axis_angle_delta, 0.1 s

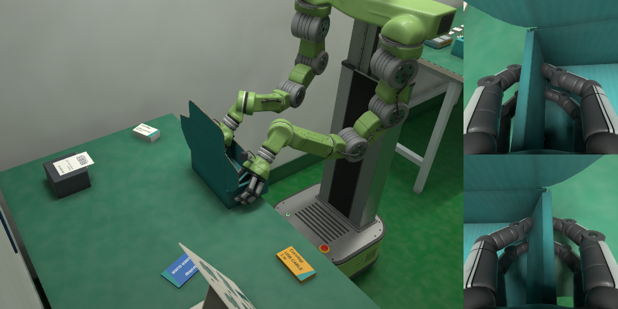R 627 -95 832, 72 -2 -70, -3 -100 0, 15, tips 19 -15 145, 18 16 146, -18 15 146, -18 -24 146. L 633 133 828, 76 15 -63, 0 -97 -23, 3, tips 19 6 142, 18 -13 145, -18 -8 144, -18 12 141. Base. Camera 1250 984 1830, -45 -65 -62, -83 56 1

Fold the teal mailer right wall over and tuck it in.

right position: 0.3 -0.3 -1.5; rotation: -0.88 -0.46 -0.08 6.3; gripper: 0.0; thumb: 0.0 2.6 -1.4; index: 0.0 -3.9 -2.4; middle: 0.0 -3.8 -2.4; ring: 0.0 4.1 -2.1
left position: -0.1 0.4 -2.5; rotation: 0.76 0.40 -0.51 1.1; gripper: 0.0; thumb: -0.1 -1.7 -1.0; index: 0.0 3.5 -2.2; middle: 0.0 3.2 -2.2; ring: 0.0 -2.5 -1.2
base: 0.0 0.0 0.0
